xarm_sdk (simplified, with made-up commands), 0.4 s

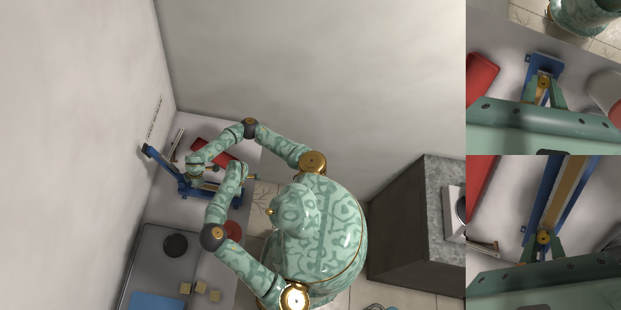R 578 -146 86, 7 1 -100, -61 79 -4, 24. L 402 -156 86, 0 0 -100, -16 99 0, 24. Base. Camera 313 366 1494, 9 -44 -90, -97 -25 2
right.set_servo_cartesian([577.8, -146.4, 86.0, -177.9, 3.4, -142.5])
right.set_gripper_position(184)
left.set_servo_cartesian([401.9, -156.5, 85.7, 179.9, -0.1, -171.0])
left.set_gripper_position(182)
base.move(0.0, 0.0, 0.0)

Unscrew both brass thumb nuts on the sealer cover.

right.set_servo_cartesian([578.4, -146.6, 85.3, -176.0, 0.9, -94.7])
right.set_gripper_position(1)
left.set_servo_cartesian([401.4, -156.6, 86.1, 179.9, -0.1, -123.4])
left.set_gripper_position(0)
base.move(0.0, -0.1, 0.0)
